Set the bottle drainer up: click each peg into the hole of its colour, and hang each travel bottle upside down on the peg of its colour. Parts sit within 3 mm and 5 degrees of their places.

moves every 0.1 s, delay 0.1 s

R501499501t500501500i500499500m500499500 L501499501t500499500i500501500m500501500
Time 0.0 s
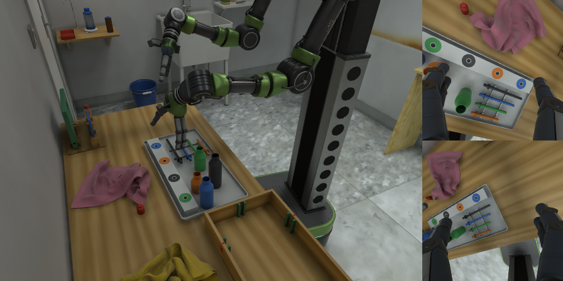C535 R449626543476593474493525597126t500425646i512574647m488574647e539604602 L460647468467594491430481569126t500575645i512426647m488426647e571605494

R502495507500500501500t500509500i500491500m500491500 L502498503497503501500t500491500i500509500m500509500
R503487518501500503500t500512500i500488500m500488500 L504497507493507502500t500488500i500512500m500512500
R505476535502501506500t500511499i500489499m500489499 L506495514486513505500t500489500i500511500m500511500
R507466552504501510500t500510499i500490499m500490499 L509493521480519507500t500489500i500511500m500511500
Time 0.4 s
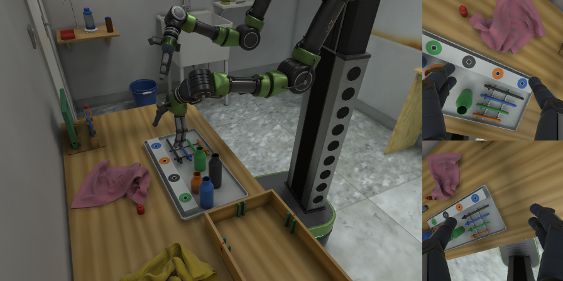C535 R449624546474593474492524597111t500435646i512563647m488563647e540604602 L461647469465593489433484573112t500565646i512436647m488436647e572605494

R509460564505501512500t500511500i500489500m500489500 L511492526475524508500t500489500i500511500m500511500
R510458569505501513500t500512500i500488500m500488500 L512491529473526508500t500489500i500511500m500511500
R509458570505501514500t500512500i500488500m500488500 L512491529473528507500t500489500i500511500m500511500
R508459570506502514500t500512500i500488500m500488500 L512492529473528507500t500489500i500511500m500511500
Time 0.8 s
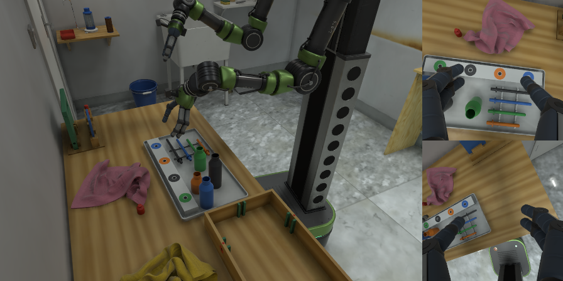C535 R451611567461590479490519598084t500449645i512550647m488550647e545607608 L464644477452584474456502590086t500552646i512449647m488449647e579608499

R508460571506502514500t500512500i500488500m500488500 L512492529474528507500t500489500i500511500m500511500
R508460571506502514500t500506500i500496500m500496500 L512492529474528507500t500489500i500511500m500511500
R509460571506501514500t500517498i500487499m500487499 L513491530475529506500t500489500i500512500m500512500
R509460572506501514500t500504500i500497500m500497500 L513492530475530506500t500488500i500512500m500512500
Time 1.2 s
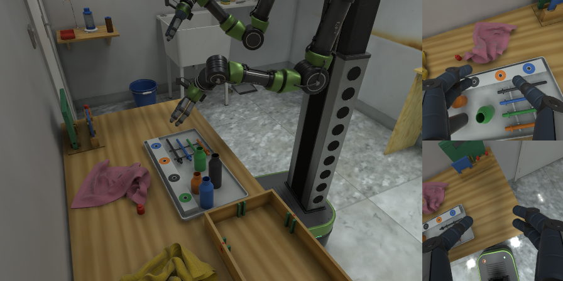C535 R453597591446583485490511599061t500461645i512539647m488539647e548608614 L467641487436570469486529595059t500539646i512462647m488462647e588610504

R509462571506501513500t500515497i500487498m500487498 L513492530475530506500t500488500i500512500m500512500
R509464570506502512500t500495501i500503501m500503501 L513492530475530506500t500487500i500513500m500513500
R507471560505501510500i500504501m500504501 L513491530475530505500t500488500i500512500m500512500
R506479545504501508500i500506501m500506501 L513492529476530505500t500490497i500508498m500508498
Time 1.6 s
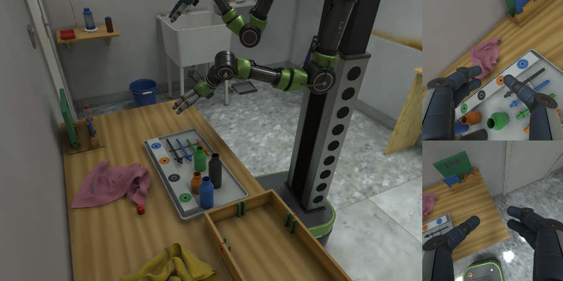C535 R455586612435575490490504599042t500471644i512530646m488530646e547607621 L470639496423558474512553584034t500526646i512475647m488475647e595611506

R504487527t500496500 L512491529476530505500t500496499i500504499m500504499
L513491529477531505500t500491497i500507498m500507498
R501497504 L513491530477531505500t500483493i500514495m500514495
R501499500 L513491530477532504500t500497500i500502500m500502500
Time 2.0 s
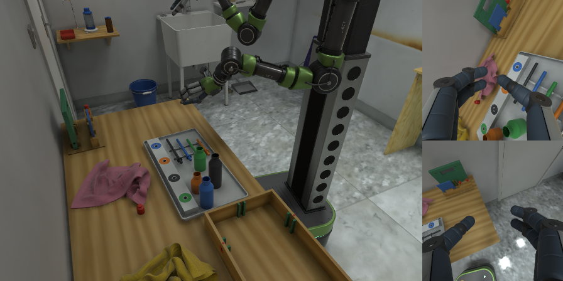C535 R456580625430571493490500600056t500463645i512536647m488536647e546606626 L474635508412547490536577553011t500513644i512485645m488485645e601612507

L512491530477532504500t500508503i500495502m500495502
L512490530477532504500
L513490530478532505500
L513490531478532505500t500502501
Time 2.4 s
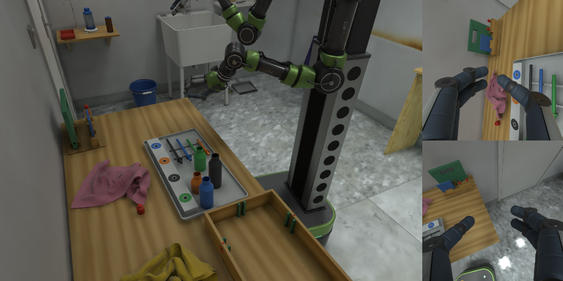C535 R456580625430571493490500600056t500463645i512536647m488536647e546606626 L478632518411543512545588515015t500516645i512484646m488484646e604612507

L512490531478532504500
L512490531478532504500
L511490531478532504500
L511490531478532504500
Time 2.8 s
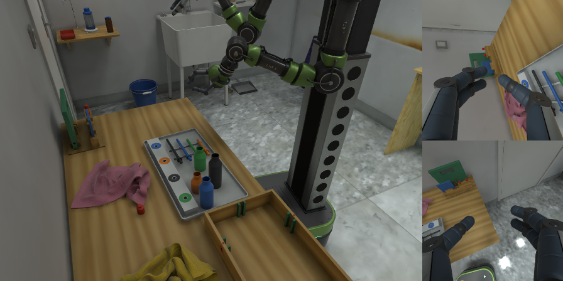C535 R456580625430571493491500600056t500463645i512536647m488536647e546606626 L482629530417545533538589475017t500518646i512483646m488483646e604612507

L511490531478533503500
L512490531478533503500
L512489531479533503500
L511489532479533503500
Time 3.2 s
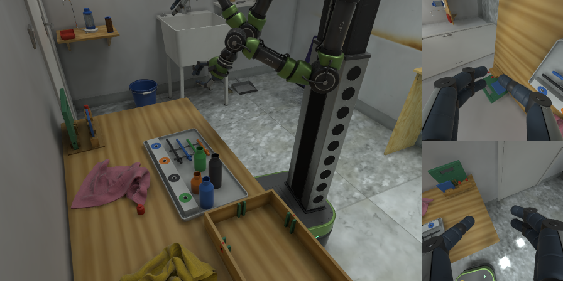C535 R456580625430571493491500600056t500463645i512536647m488536647e546606626 L486626541432553550519579442017t500518646i512483646m488483646e601612508

L511489532479532502500
L511489532479532502500
L511490532479533502500
L511490532479533502500
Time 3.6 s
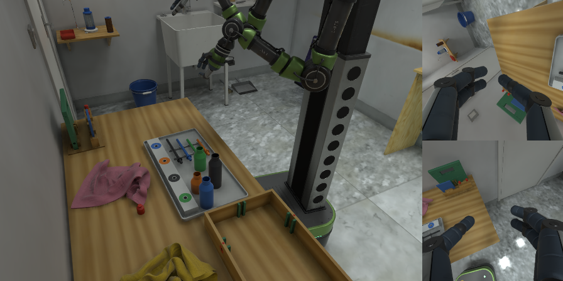C535 R456580625430571493491500600056t500463645i512536647m488536647e546606626 L490623552451565558491562422017t500517646i512483646m488483646e595611510

L511489533478533501500
L511489533478533500500
L511489533478532499500
L511490533478532499500
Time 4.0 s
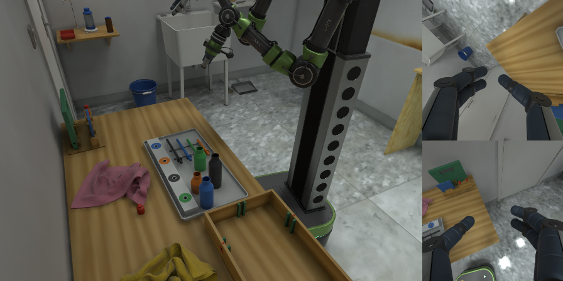C535 R456580625430571493491500600056t500463645i512536647m488536647e546606626 L493620563473579554458541419017t500517646i512483646m488483646e586610515

L511490533478532498500
L512490533478532497500
L511490533477531495500
L511491533477531494500
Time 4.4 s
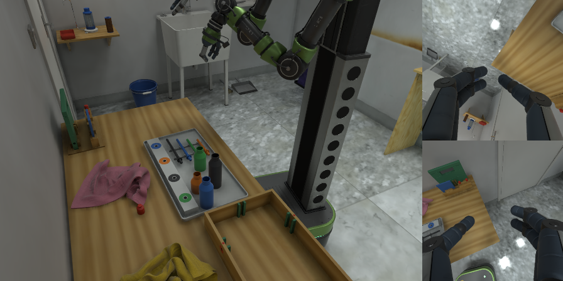C535 R456580625430571493491500600056t500463645i512536647m488536647e546606626 L497617574493592538431523432017t500517646i512483646m488483646e577606524

L510491532476530493500
L511492531476529491500
L510493529475527490500
L509494527475525488500
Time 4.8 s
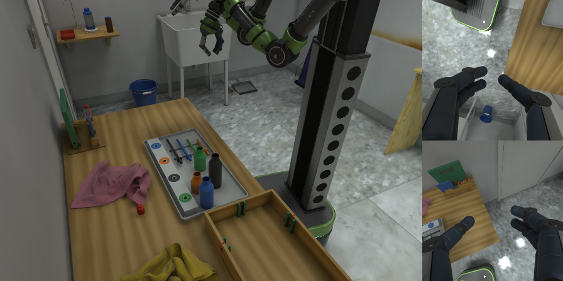C535 R456580625430571493491500600056t500463645i512536647m488536647e546606626 L500615585511599510412514454017t500517646i512483646m488483646e569600537

L508495522479521489500
L506496515484515491500
L504498508491509494500
hold
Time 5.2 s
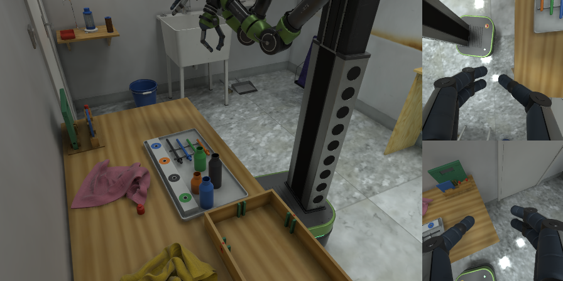C535 R456580625430571493491500600056t500463645i512536647m488536647e546606626 L503613592522596482405517472017t500517646i512483646m488483646e563591549

L502499500
hold
hold
hold
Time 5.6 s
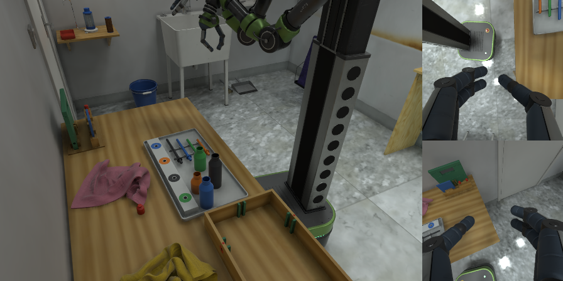C535 R456580625430571493491500600056t500463645i512536647m488536647e546606626 L503613592524595480405518474017t500517646i512483646m488483646e562590551

hold
hold
R502498499 L502499498
R503498498
hold
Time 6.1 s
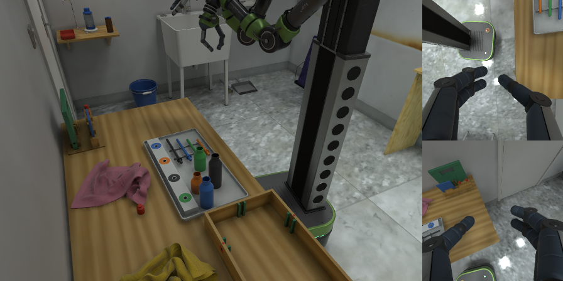C535 R456580625430571493491500600056t500463645i512536647m488536647e546606626 L503613592524595480405518474017t500517646i512483646m488483646e562590551

L502499499
hold
hold
B501501500
B504507503
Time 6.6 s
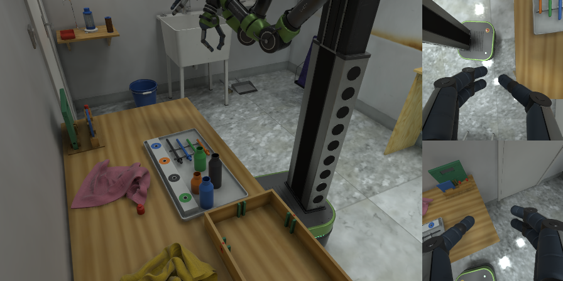C535 R456580625430571493491500600056t500463645i512536647m488536647e546606626 L503613592524595480405518474017t500517646i512483646m488483646e563590551

B510517509
B518528515
L500499493500500500500 B525538519
B529547523
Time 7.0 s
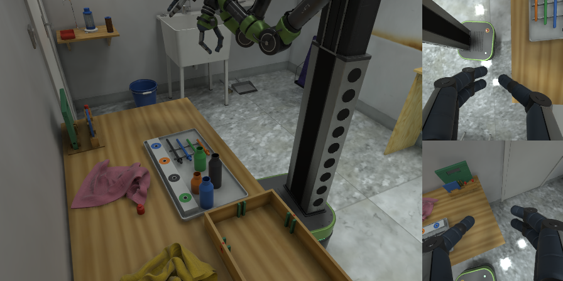C535 R453580613430571491488501599056t500463645i512536647m488536647e542606617 L500613581524595480406518471017t500517646i512483646m488483646e561590542

B532553526
B534556528
B534556528
B532553527
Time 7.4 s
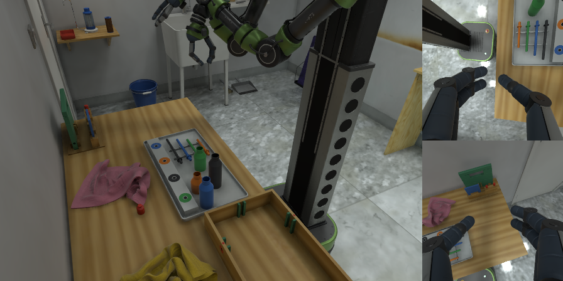C535 R443580578431571487481500598056t500463645i512536647m488536647e532606588 L492613550525595482408518465017t500517646i512483646m488483646e556590515

B529547524
B525539520
B519530516
B512520510
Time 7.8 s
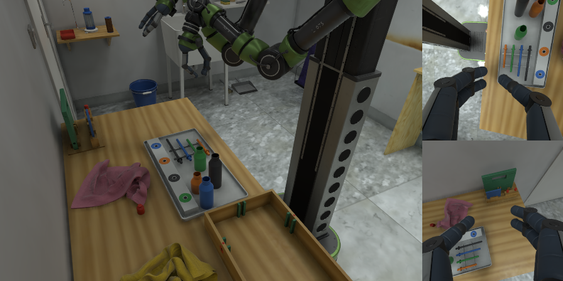C535 R436580541432571482474500596056t500463645i512536647m488536647e524606560 L488613516527595484411518458017t500517646i512483646m488483646e553590489

hold
R502499505
hold
hold
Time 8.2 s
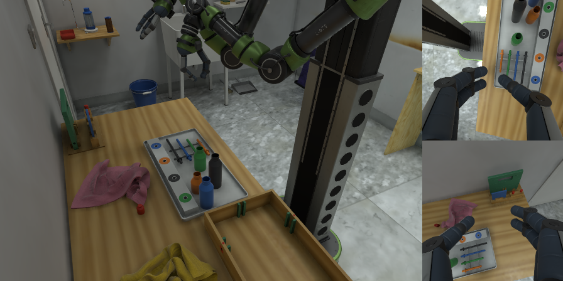C535 R436580536432571481473500596056t500463645i512536647m488536647e523606553 L488613512527595484411518457017t500517646i512483646m488483646e553590482

hold
hold
hold
hold
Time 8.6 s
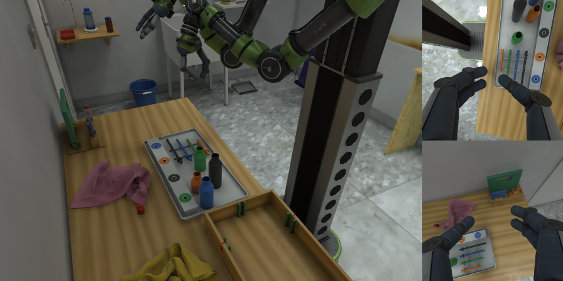C535 R435580536432571481472500596056t500463645i512536647m488536647e523606553 L487613512527595484411518457017t500517646i512483646m488483646e553590483

hold
hold
hold
hold
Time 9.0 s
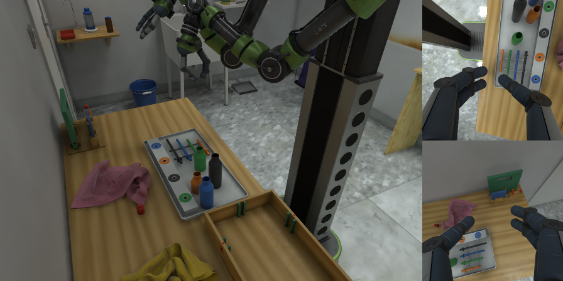C535 R435580536432571481473500596056t500463645i512536647m488536647e523606553 L487613512527595484411518457017t500517646i512483646m488483646e553590482

hold
R502500498 L502501498
R502504499e499505500 L502504499e499504501
R502510500e499511500 L502510500e499510501
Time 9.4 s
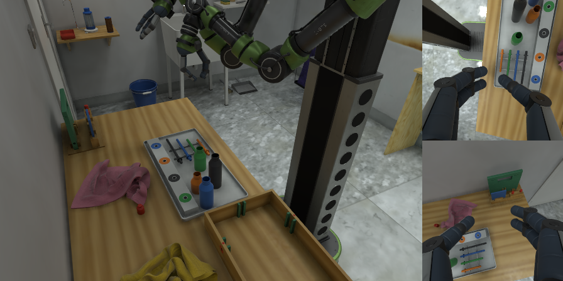C535 R435580536432571481473500596056t500463645i512536647m488536647e523606553 L487613512527595484411518457017t500517646i512483646m488483646e553590482

R502517501e498518501 L502517501e499517501
R501523500e499523500 L501523500e499522501
R501528500e502527500 L501529500e500526500
R501531499e503528499 L501531499e500527499
